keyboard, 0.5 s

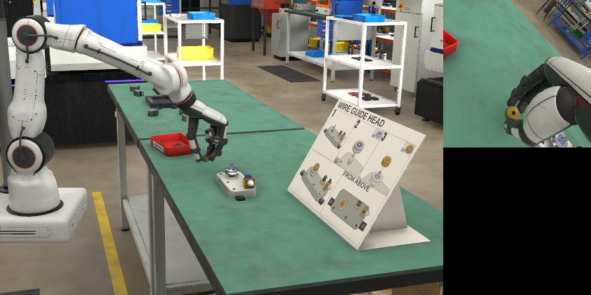R -48 564 1893, 0 100 0, 84 0 54, 20, tips 21 43 177, 34 85 178, 9 83 178, -14 57 87, -30 57 78. Base. Camera 620, 0 27 96, 100 0 0

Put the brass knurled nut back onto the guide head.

> d49 r53 s65 x16 thumb 0 5 -3 index 0 -2 -2 middle -1 -2 -1 ring 0 2 -6 little -1 2 -6
